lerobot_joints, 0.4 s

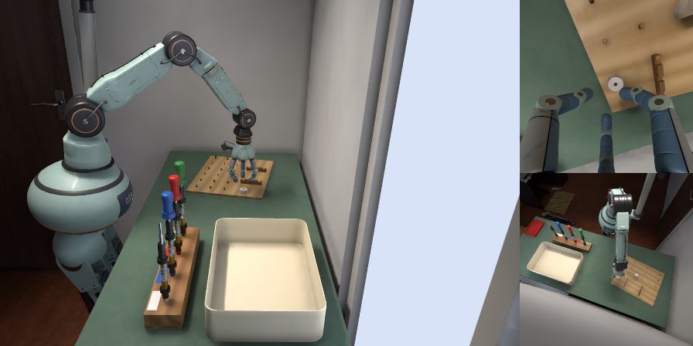R joints -21 47 93 -3 37 -7, 505 196 85, -1 -1 -100, 86 50 -1, 45, tips 0 -30 146, 26 15 147, -26 15 147. Torso joints 319. Base. Camera 525 -1290 776, 3 91 -41, 100 -2 3
{"j1.pos": -21.0, "j2.pos": 47.3, "j3.pos": 92.5, "j4.pos": -3.3, "j5.pos": 37.0, "j6.pos": -6.6, "grip.pos": 32, "thumb_x.pos": 0.0, "thumb_y.pos": -30.4, "thumb_z.pos": 146.4, "index_x.pos": 26.4, "index_y.pos": 15.0, "index_z.pos": 146.8, "middle_x.pos": -26.3, "middle_y.pos": 15.5, "middle_z.pos": 146.5, "t1.pos": 319.2, "forward.pos": 0.0, "left.pos": 0.0, "turn_left.pos": 0.0}

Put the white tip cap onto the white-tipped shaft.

{"j1.pos": -22.7, "j2.pos": 49.8, "j3.pos": 90.1, "j4.pos": -3.1, "j5.pos": 36.5, "j6.pos": -5.1, "grip.pos": 32, "thumb_x.pos": 0.0, "thumb_y.pos": -31.3, "thumb_z.pos": 146.4, "index_x.pos": 27.4, "index_y.pos": 15.8, "index_z.pos": 146.8, "middle_x.pos": -27.0, "middle_y.pos": 15.6, "middle_z.pos": 146.4, "t1.pos": 319.2, "forward.pos": 0.0, "left.pos": 0.0, "turn_left.pos": 0.0}
